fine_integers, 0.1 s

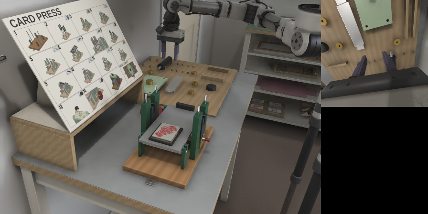R 770 -110 103, 0 0 -100, 100 -1 0, 45. Base. Camera 357 1095 550, 30 -82 -48, -93 -37 4
77028,-11050,10350,-22288,-22060,16,4485,0,0,0

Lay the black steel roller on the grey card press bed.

78632,-14013,9550,-22313,-22085,18,4485,-9,-7,-1
